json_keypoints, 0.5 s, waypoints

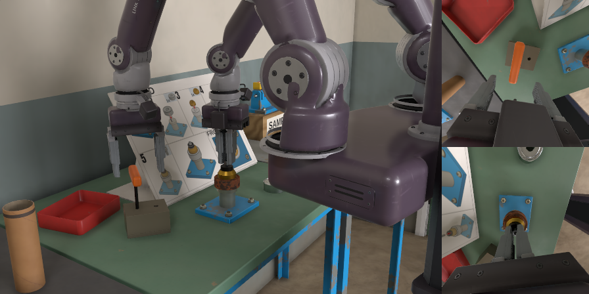R 381 58 128, -1 -1 -100, -90 -43 1, 11. L 400 277 154, 0 0 -100, -41 -91 1, 76. Base. Camera -374 733 456, 72 -63 -29, -66 -75 -2
{"right": {"points": [382.4, 59.8, 247.9, 395.0, 65.0, 127.7, 367.4, 51.8, 128.1]}, "left": {"points": [400.5, 277.4, 273.7, 380.1, 233.2, 154.0, 419.9, 320.7, 153.5]}, "base": [0.0, 0.0, 0.000]}

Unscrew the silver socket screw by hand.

{"right": {"points": [381.8, 61.5, 247.0, 381.1, 72.4, 126.9, 380.2, 49.3, 127.0]}, "left": {"points": [399.8, 278.5, 273.6, 379.8, 234.0, 153.8, 419.6, 321.6, 153.3]}, "base": [0.1, 0.0, 0.000]}
